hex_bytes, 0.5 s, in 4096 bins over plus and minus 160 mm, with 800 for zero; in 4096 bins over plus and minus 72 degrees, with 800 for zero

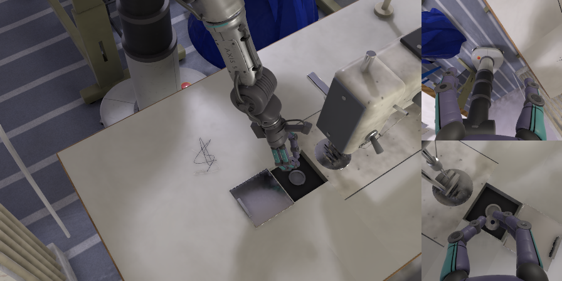R 149 725 385, 47 82 -31, -39 -12 -91, 12, tips 0 -13 96, 8 7 95, -8 14 97. L 85 492 774, 0 100 0, -21 0 -98, 83, tips 0 50 96, 8 -49 97, -8 -49 97. Camera 760, 0 86 51, 100 0 0

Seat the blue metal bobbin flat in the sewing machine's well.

84C83F88C800800800FFF800800800800800800800800800800800800800800800000800800800800800800800800800
